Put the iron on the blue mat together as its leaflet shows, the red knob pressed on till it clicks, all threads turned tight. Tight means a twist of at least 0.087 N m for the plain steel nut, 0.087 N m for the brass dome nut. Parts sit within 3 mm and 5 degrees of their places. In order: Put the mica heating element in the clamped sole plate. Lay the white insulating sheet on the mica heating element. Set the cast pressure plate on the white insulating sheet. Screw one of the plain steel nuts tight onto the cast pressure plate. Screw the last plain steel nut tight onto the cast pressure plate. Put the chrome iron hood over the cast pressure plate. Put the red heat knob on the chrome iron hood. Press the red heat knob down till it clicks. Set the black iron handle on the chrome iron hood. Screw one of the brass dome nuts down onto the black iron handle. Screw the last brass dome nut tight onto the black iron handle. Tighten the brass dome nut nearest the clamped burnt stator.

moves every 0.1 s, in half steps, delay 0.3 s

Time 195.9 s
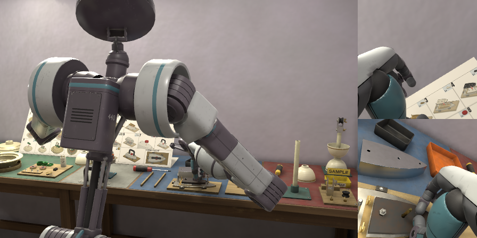C512 R524662670500600500557500582000t524546634i527570636m508554587e575628553 L446585754509593536476537410039t522483645i522401647m509446592e347598656

R498502501500428500500t500499500e563446469
R502502501499404502500t500498500i499502500
R504500501499402504500t500498500i500502500
R503500503499408504500t501504498i501496498m500500505
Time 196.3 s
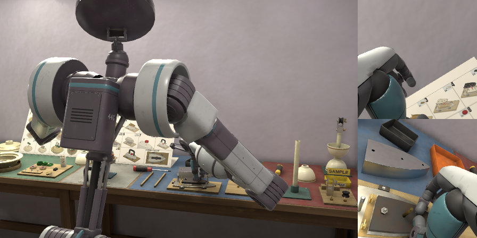C512 R523662670501600499533500594000t524545634i527571636m508554588e581623551 L446586754509593536476537410039t522483645i522401647m509446592e347598656

R501500504501416504500t501506498i501494498m500500504
R501500504501422504500t501506498i501494498m500500502
R501498502499438504500i501495497m500500498
R501500502499468504500i501495497
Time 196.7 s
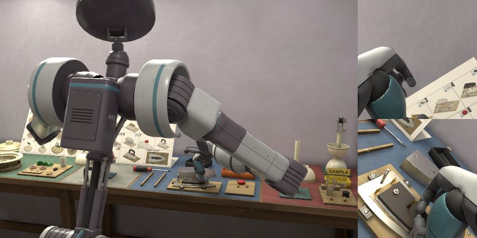C512 R524662670502600499473501596000t524545633i527571636m508554590e593608549 L446585754509593536476537410039t522483645i522401647m509446592e347598656

R501500502499506502500t500506497i501494496m500500498
R501500498500544500500
R501500498500568500500
R501500498502580501500t501507496i501493496m500500499
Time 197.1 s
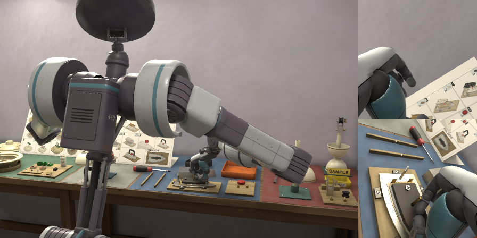C512 R524662671501600500444501583000t525545633i528570636m508554589e595604551 L446586754509593536476537410039t522483645i522401647m509446592e347598656

R501500498502586499500e462556495
R499500498501592498500t501505498i501495498
R499500498501602498500t500501500i500499500
R499500498501594496500t500499500i500501500m500500501e426568539
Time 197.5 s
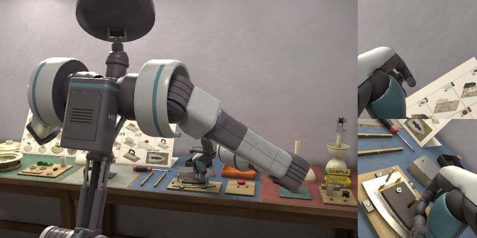C512 R524662670500600499498501600000t524546633i527570636m508554588e589614548 L446585754509593536476537410039t522483645i522401647m509446592e347598656

R499500498501554496500
R498500499499502496500t500498500i500502500
R502502501499446498500t500498500i500503500
R503500503498410499500t500496500i499504500m500500501
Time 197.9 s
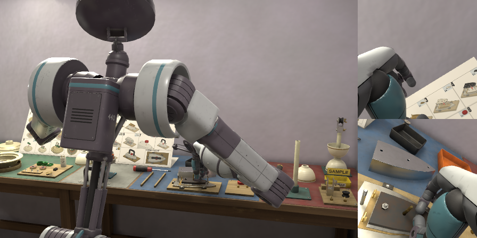C512 R524662670499600500555500584000t524545633i527571636m508554589e577626553 L446585754509593536476537410039t522483645i522401647m509446592e347598656

R503498503499402502500t500497500m500500502e573422474
R501498502501406504500t500502500i500498500m500500504
R501500502501414504500t500506500i501494500
R499500504499422504500
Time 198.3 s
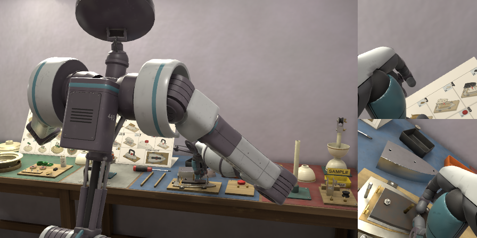C512 R524662670502600499504501600002t524542633i527575636m508554590e588615549 L446585754509593536476537410039t522483645i522401647m509446592e347598656

R499498504499430504500t500505500i500499500
R501498502499454504500t500503498i500497498m500500499
R501500502499486504500m500500498
R500502500499526502500t501503498i501495498m500500497e484534483
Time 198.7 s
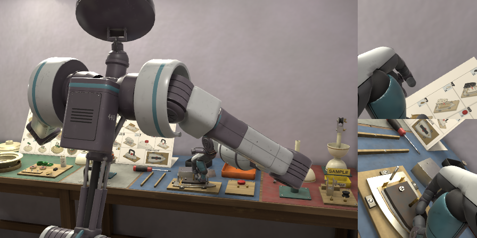C512 R523662671502600500448501585000t524546634i527570636m508554593e595603551 L446585754509593536476537410039t522483645i522401647m509446592e347598656

R501500498500558500500t501504498i501495498m500500497
R499500496500574500500t501505498
R499500496502584499500t501506497i501495497m500500498
R497500497502590499500
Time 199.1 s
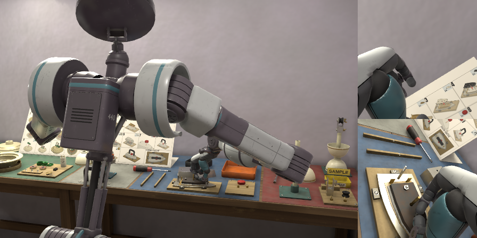C512 R524662671500600499460501592000t524546633i527570636m509554590e593608549 L446586754509593536476537410039t522483645i522401647m509446592e347598656

R497500497501596498500t500502499i500497499m500500499
R497500497501604496500t500499500i500499500m500500501
R496500499501576496500i500501500
R496500499t500499500
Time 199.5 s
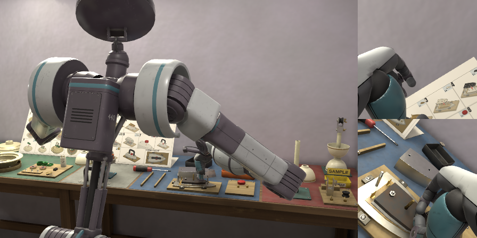C512 R524662670499600499515501599000t524546633i527570636m509554588e583622548 L446585754509593536476537410039t522483645i522401647m509446592e347598656

R500500500499474498500t500498500i500502500
R501500502499424498500t500497500i499504500m500500501e566442474
R504500501500402500500t500497500i499504500m500500502
R504498501499402502500m500500502
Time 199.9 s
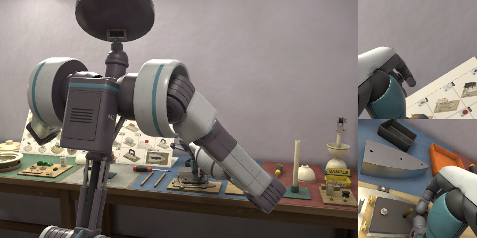C512 R523662670500600500553500585000t524545633i527571636m509554589e576628551 L446586754509593536476537410039t522483645i522401647m509446592e347598656

R501500504499408504500t501505500i501495500m500500503
R499498504501416504500
R501498504501422504500t500506500
R501498504499442504500t500499500i501494500
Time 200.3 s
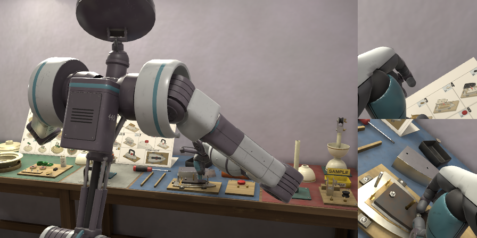C512 R524662670502600499487501599002t524542633i526575636m509554591e590613548 L446585754509593536476537410039t522483645i522401647m509446592e347598656

R501500502499472504500t500503498i500496497m500500499
R500502500499510504500m500500498
R501502496499548502500t501507497i501495497m500500497
R501500496500570500500m500500497
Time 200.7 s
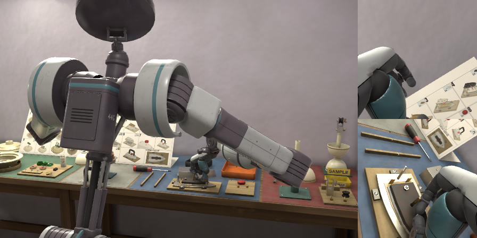C512 R523662671502600500442501581000t524545634i528569637m509554593e594605551 L446585754509593536476537410039t522483645i522401647m509446592e347598656

R501500496501580498500i501493497m500500497
R499500496501588498500t501507497e459558496
R497500497501594498500i501492496
R497500497501602496500
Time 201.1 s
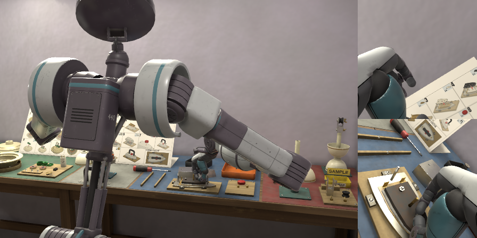C512 R524662671500600499475501597000t524546633i528570636m509554590e590612547 L446585754509593536476537410039t522483645i522401647m509446592e347598656

R497500497503592497500t501508496i502491495m500500499e424568538
R497500497501552496500
Rt501509495i502490494
R498500499501502498500
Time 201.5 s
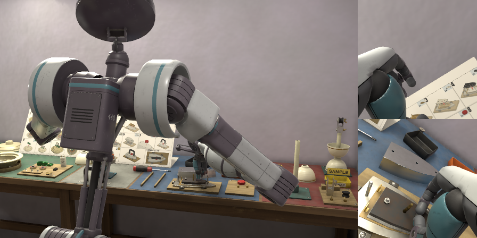C512 R524662670499600500550501586000t524546634i527570636m509554588e577627552 L446585754509593536476537410039t522483645i522401647m509446592e347598656

Rt502510495i502488494m500500499
Rt502511495m500500498
Rt501507497i501492496m500500499
R498500499498498499500t500501499i500499499m500500501
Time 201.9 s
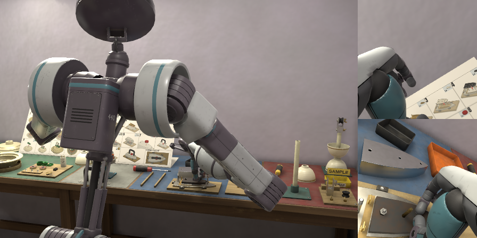C512 R524662670500600500556500583000t524546633i527570636m509554588e575628553 L446585754509593536476537410039t522483645i522401647m509446592e347598656

R498500499498480499500t500499500i500501500
R499500502499440502500
R501500502499410502500t500498500i500501500
R503500503499402502500t500498500i500502500e575420472
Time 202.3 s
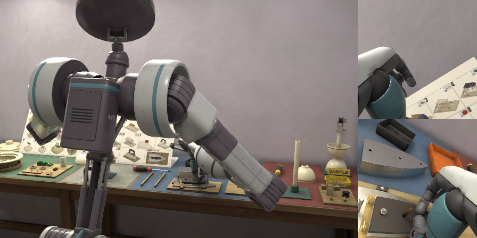C512 R523662670501600499546500589000t524546633i527571637m509554588e576627553 L446586754509593536476537410039t522483645i522401647m509446592e347598656

R503500503501406504500t500502500i500498499m500500505
R503500505501414504500t500505500i500498499
R501500504501420504500i500499499
R501498504499432504500t500502499i500497499
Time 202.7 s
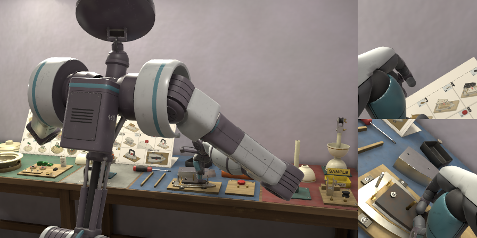C512 R524662670502600499485501599000t524544633i527572636m509554589e590612548 L446585754509593536476537410039t522483645i522401647m509446592e347598656

R501500504499460504500t501503498i501496498m500500499
R501500502499494504500t501503497m500500498
R500500500499532502500t501505497i501496498m500500497
R501500498500562500500t501506497i501495498
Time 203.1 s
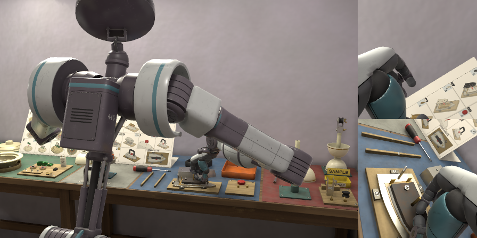C512 R524662671501600500442501581000t524545634i527570635m509554592e595604551 L446585754509593536476537410039t522483645i522401647m509446592e347598656

R501500496500576500500m500500498
R499500496502586499500t501507497i501494497
R499500498501592496500t501505497i501495497m500500499
R497500497501600496500t500502499i500498499e434574524
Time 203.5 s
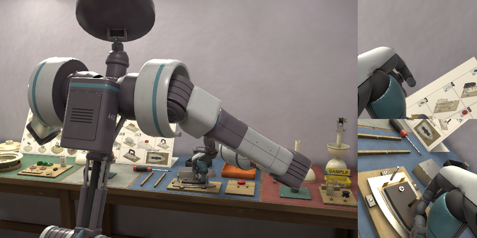C512 R524662670500600499484501599000t524546633i527570636m509554589e592610548 L446585754509593536476537410039t522483645i522401647m509446592e347598656

R497500497501602496500t500499500i500500499m500500501
R497498497501566496500i500501500
R498498499501518498500t500498500i500501500
R502500501499462498500t500498500i500501500
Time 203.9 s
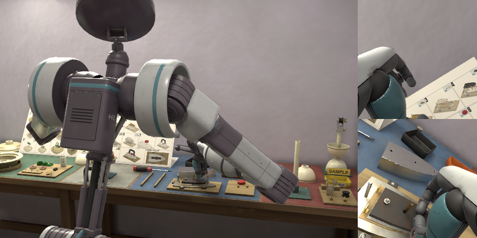C512 R524662670499600500552501586000t524546633i527571636m509554589e579625552 L446585754509593536476537410039t522483645i522401647m509446592e347598656

R503502503498418499500t500496500i500503500e567438470
R503500503499402502500i499504500m500500502
R501498502501404502500t500501500i499500500m500500503
R501500504501412504500t500506500i500495500
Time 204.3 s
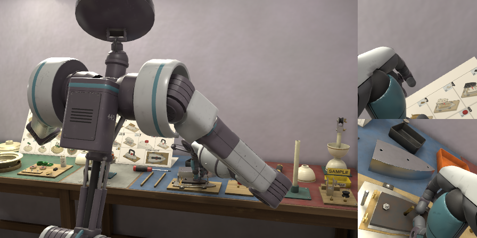C512 R524662670501600499528501596000t524544633i527572636m509554590e583621550 L446585754509593536476537410039t522483645i522401647m509446592e347598656

R501498504501418504500
R501498504499424504500t500505500i500498500
R501498502499448504500t501503498i501497498
R501500502499478504500m500500498e507482511
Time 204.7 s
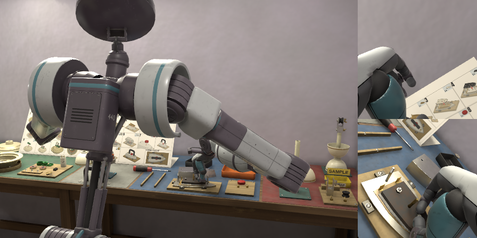C512 R523662670502600500455501590000t524546634i527571636m509554592e593607549 L446585754509593536476537410039t522483645i522401647m509446592e347598656

R499502502499518502500t501504498i501495498
R501500498500554500500t500505498m500500497
R499500496500572500500i500495498m500500497
R499500496502580501500t501506497i501494497m500500497
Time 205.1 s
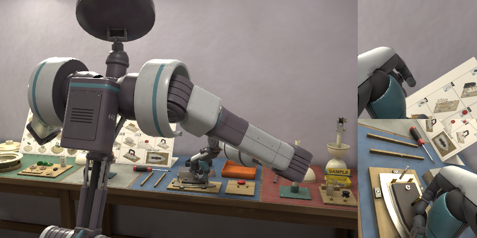C512 R524662671501600499452501587000t524546633i527570635m509554591e595603551 L446585754509593536476537410039t522483645i522401647m509446592e347598656

R499500498502586499500t501506497
R497500497501592496500t501504498i501496498
R497500497501602496500t500501500i500499500m500500501e427576535
R497500497501588496500t500499500i500501500
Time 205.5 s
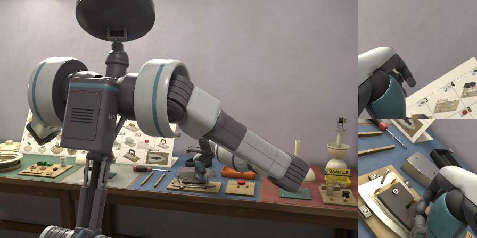C512 R524662670499600499510501599000t524546634i527570636m509554588e589614548 L446585754509593536476537410039t522483645i522401647m509446592e347598656

R496500499501544496500
R499500502499490498500t500498500i500502500m500500501
R501500502498438499500t500498500
R504500501500408500500t500496500i499504500m500500501e573428465
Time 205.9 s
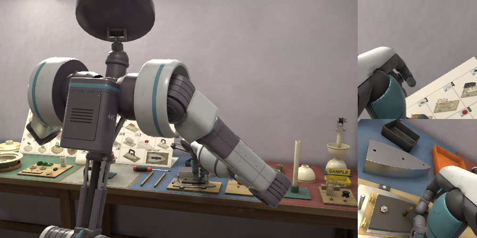C512 R523662670500600500554500584000t524546634i527572636m509554589e577626554 L446586754509593536476537410039t522483645i522401647m509446592e347598656

R504500501501402502500i499503499m500500502
R501498502501406504500t500503499i500496499m500500504
R501498504499416504500t501506500
R501498504499424504500
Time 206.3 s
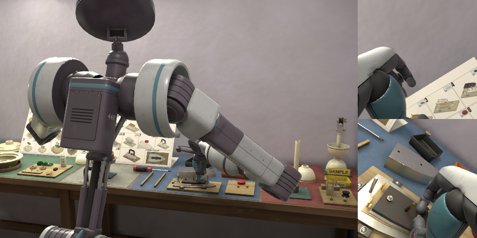C512 R524662670502600499501501600002t524542634i526575636m509554590e589614549 L446585754509593536476537410039t522483645i522401647m509446592e347598656

R501498502499434504500t500501500i500501500
R501500502501460504500t501508496i502493496m500500499
R499500502501494504500t502518489i504482489m500500496
R498500499499534502500t505528481i506474482e483538480
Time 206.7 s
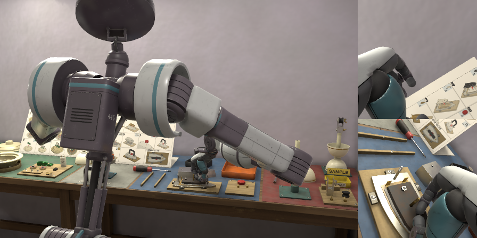C512 R523662671502600500446501584000t524546634i527571636m509554593e596603551 L446585754509593536476537410039t522483645i522401647m509446592e347598656

R499500498500562500500t505529480i506473480m500500496
R499502498500576500500t505530479i506472480m500500496
R499502498501586498500i507472479m500500496
R499502498501592498500m500500496
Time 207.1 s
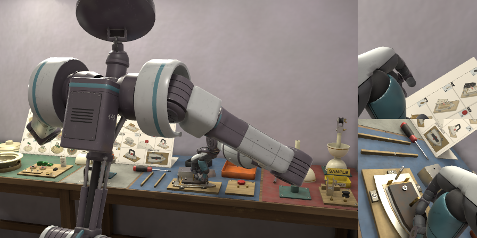C512 R524662671500600500462501593000t524546634i527570636m509554589e593608548 L446586754509593536476537410039t522483645i522401647m509446592e347598656

R497502497501600498500m500500496
R497500497501602498500
R497500497501568496500m500500496
R496500499501526496500
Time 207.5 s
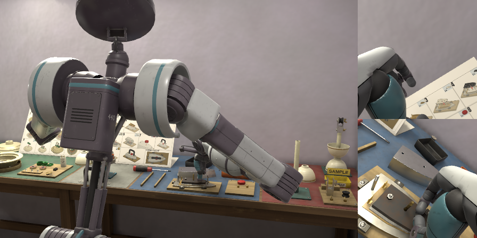C512 R524662670500600499529501596000t524546634i527570636m509554584e582622549 L446585754509593536476537410039t522483645i522401647m509446592e347598656

R498500499
R498500499500500500500m500501498
Rt504525484i505476484
R498500499500498500500t502510495i502490495m500501500
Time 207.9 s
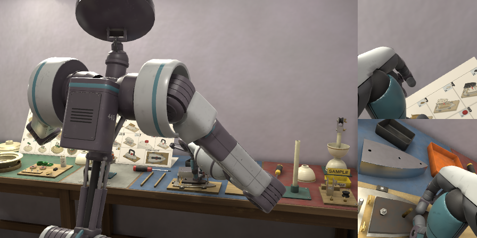C512 R524662670500600500556500583000t524547634i527570636m509554580e574629553 L446585754509593536476537410039t522483645i522401647m509446592e347598656

R498500499500492500500t500499500i500500501m500499501
R499502502500456500500i500501500e542466483
R499502504500418500500t500498500
R503500503499402502500i500502499
R503500503499404504500t500501499i500500499m500500503
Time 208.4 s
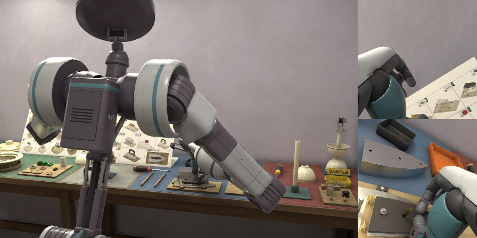C512 R524662670500600500551500586000t524547634i527571637m509555580e577627551 L446585754509593536476537410039t522483645i522401647m509446592e347598656

R503498503501410504500t501505497i501495498m500500512e556426496
R501498502501418504500m500500510
R501498504499424504500m500500506
R501500504499448504500t500505498
